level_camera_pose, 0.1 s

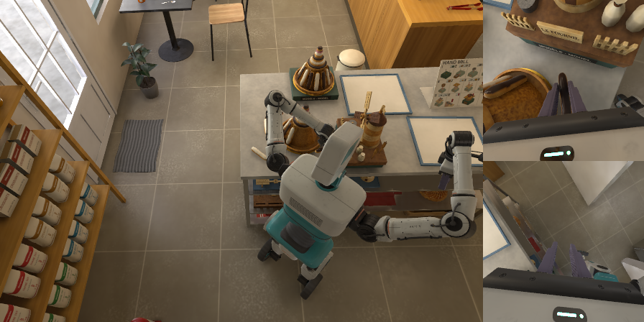R 787 1175 606, 20 97 -17, -64 0 -77, 32. L 424 1496 1022, 22 94 27, 47 14 -87, 24. Base. Camera 1565, -4 85 53, 100 4 0
R697794401520597483436500423032 L606874505522594527547514413024 B500500500

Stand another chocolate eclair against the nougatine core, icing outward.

R697794402 L605874505512597523524519405021
